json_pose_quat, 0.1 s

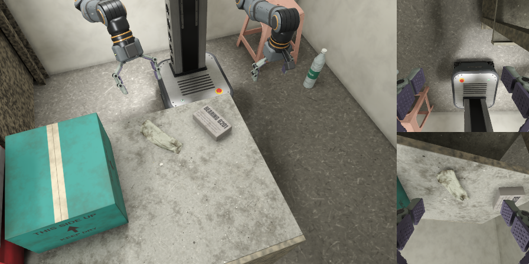R 563 -351 894, 55 13 -83, -25 97 -1, 106. L 596 96 829, 0 0 -100, 0 -100 0, 106. Camera 1212 -388 1590, -52 18 -84, 32 95 1
{"right": {"position": [0.563, -0.351, 0.894], "rotation": [0.294, -0.122, 0.948, 0.033], "gripper": 0.106}, "left": {"position": [0.596, 0.096, 0.829], "rotation": [0.001, -1.000, 0.000, 0.001], "gripper": 0.106}}

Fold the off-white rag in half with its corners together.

{"right": {"position": [0.563, -0.350, 0.895], "rotation": [0.295, -0.122, 0.947, 0.039]}}
